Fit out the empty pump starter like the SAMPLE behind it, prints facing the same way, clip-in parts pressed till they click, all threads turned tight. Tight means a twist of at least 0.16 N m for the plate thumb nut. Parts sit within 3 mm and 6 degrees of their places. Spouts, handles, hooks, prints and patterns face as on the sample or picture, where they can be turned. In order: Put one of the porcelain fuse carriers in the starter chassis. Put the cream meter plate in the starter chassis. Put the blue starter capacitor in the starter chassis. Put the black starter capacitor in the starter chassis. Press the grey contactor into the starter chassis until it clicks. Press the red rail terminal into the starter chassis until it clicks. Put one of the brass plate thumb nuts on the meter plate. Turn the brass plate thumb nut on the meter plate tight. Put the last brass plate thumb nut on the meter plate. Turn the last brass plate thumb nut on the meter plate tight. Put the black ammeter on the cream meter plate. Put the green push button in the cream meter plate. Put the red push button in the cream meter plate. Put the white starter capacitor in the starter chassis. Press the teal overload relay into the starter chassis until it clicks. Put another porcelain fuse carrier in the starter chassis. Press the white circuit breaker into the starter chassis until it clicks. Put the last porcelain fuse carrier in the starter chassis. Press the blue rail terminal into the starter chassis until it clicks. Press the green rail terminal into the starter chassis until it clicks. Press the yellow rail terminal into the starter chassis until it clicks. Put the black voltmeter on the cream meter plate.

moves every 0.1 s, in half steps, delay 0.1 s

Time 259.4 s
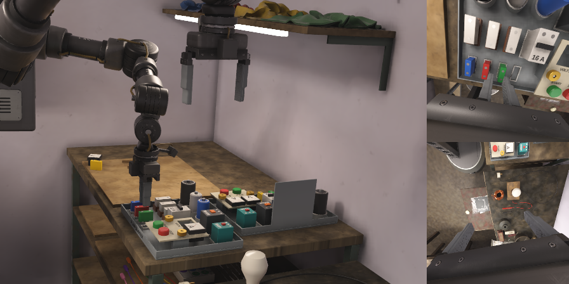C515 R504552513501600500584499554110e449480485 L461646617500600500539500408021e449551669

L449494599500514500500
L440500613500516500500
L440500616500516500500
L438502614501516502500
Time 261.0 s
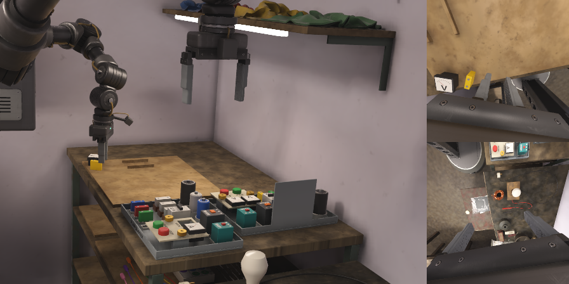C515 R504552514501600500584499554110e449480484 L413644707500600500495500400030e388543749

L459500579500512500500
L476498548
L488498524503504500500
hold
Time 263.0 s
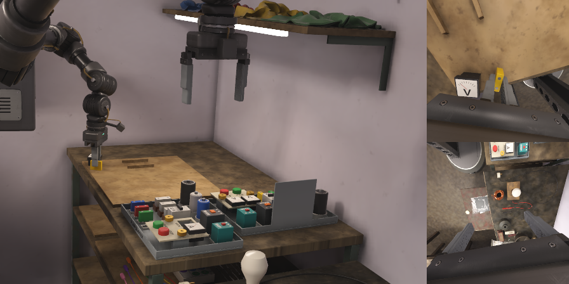C515 R504552514501600500584499554110e449480485 L406654722500600500486500401013e368548753

L500500500
hold
L500492500
L500482497
L508464487500498500500
L517454470500496500500
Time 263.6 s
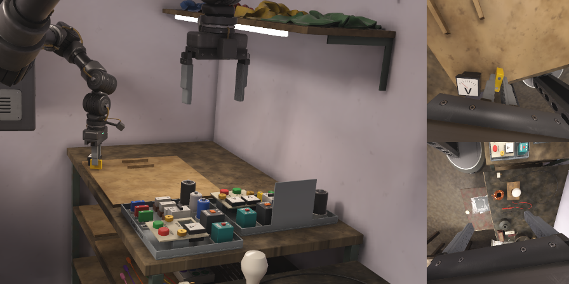C515 R504552514501600500584500554110e449480485 L406653722500600500486500401013e368547753

L531458441500492500500e561480491
L544472416500490500500
L554488399500486500500
L560498387498484501500
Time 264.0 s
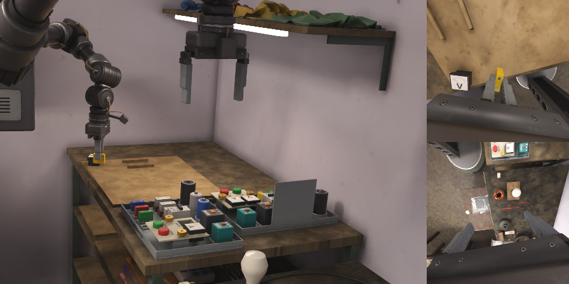C515 R504551514501600500584499554110e449481485 L411644711500600501491501400013e379544752

L560500384498484501500
L561500381500484500500e642508420
L558500384500484500500e631508408
L558500384499484498500e616506402
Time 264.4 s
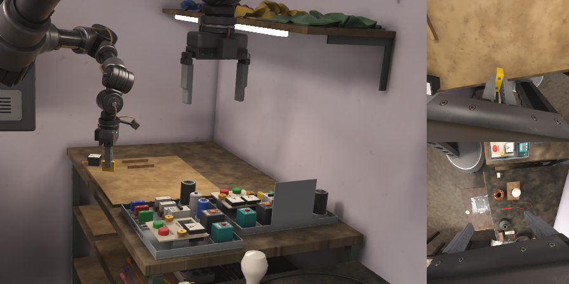C515 R504551514501600500584500554110e449480485 L424644688500600500502500400013e407546739

L559500383499484498500
L562498383500484500500
L560500384500484500500
L559498383499484498500
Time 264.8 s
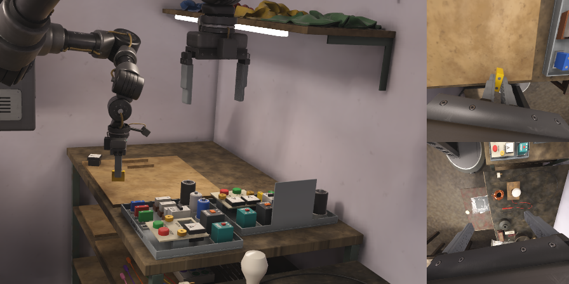C515 R504551514501600500584499554110e449480485 L434644667500600500512500401013e430548718

L559498385499484498500
L560498384500484500500
L560500384500484500500e545502383
L559500385500484500500
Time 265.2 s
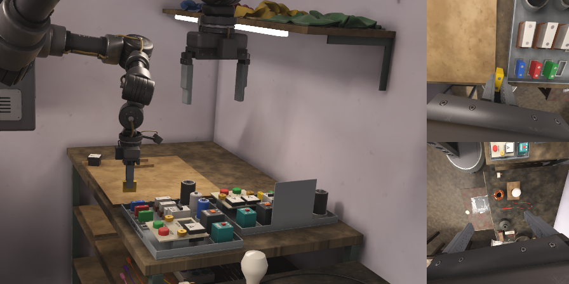C515 R504552514501600500584499554110e449480485 L448644641500600500524500403013e443550695

L560500384499484498500
L559500385499484498500
L551504401499486498500
L541512419499490498500
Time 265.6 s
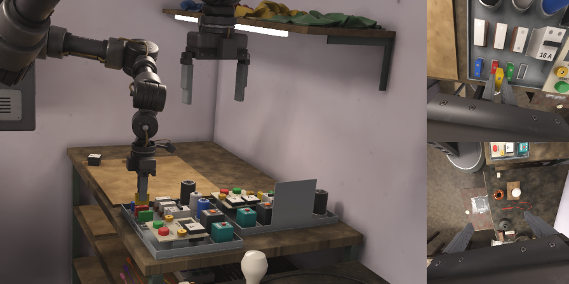C515 R504552514501600500584500554110e449480485 L461644617499600500535500406013e449551671

L529526445499494498500
L517536472
L507532492499498498500
L502522499
